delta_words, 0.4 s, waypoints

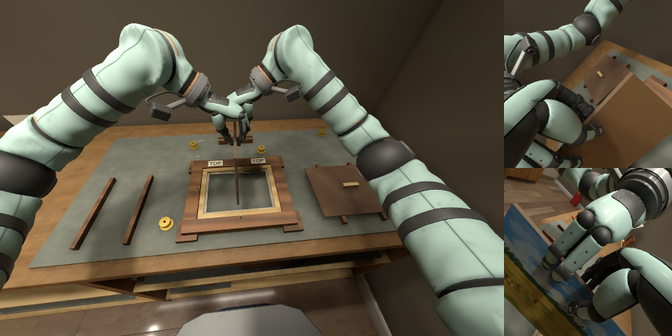R -40 255 354, -14 99 -10, -98 -15 -15, 27, tips 13 20 105, 18 59 105, 3 59 106. L -35 249 306, 12 99 -1, -98 12 -13, 1, tips 13 -32 104, 18 -46 105, 4 -47 105. Base. Camera 464, 1 75 67, 100 -2 0

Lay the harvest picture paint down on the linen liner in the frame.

R right 37 up 37 away 2 tipaway 1 cw 5 tipleft 1 open 1t500500500i501500500m500500500 L right 1 down 2 near 3 ccw 3 tipleft 1 close 1t502486495i498509496m500505498 B500500500
